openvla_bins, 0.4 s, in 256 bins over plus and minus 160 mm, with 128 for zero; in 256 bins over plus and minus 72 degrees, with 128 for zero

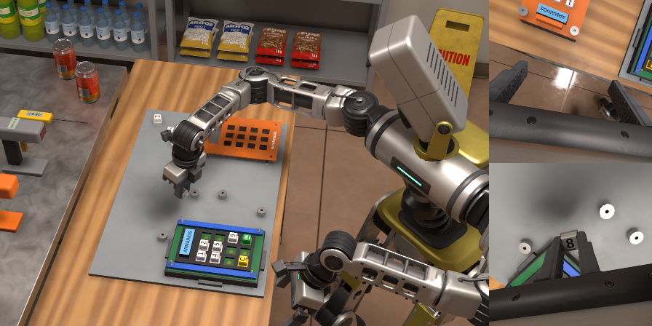R -162 70 1874, -13 65 75, 62 -54 57, 19. L 77 294 1468, -46 62 63, 3 -70 71, 110. Base. Camera 1472, 3 -71 -70

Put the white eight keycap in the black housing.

190 178 80 129 105 106 0 128 128 128 128 128 128 255 128 128 128
